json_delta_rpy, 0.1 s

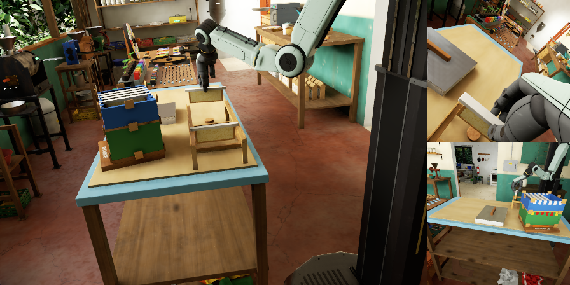R 464 -476 1038, 0 0 -100, -4 -100 0, 13, tips 20 40 149, 30 72 149, 8 71 150, -14 52 68. Base. Camera 593 923 1403, -9 -91 -40, -99 14 -8

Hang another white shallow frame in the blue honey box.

{"arm": {"position": {"x": 14.7, "y": 7.1, "z": 14.7}, "rotation": {"roll": 0.0, "pitch": 0.0, "yaw": 0.7}, "grip": 0.00}}
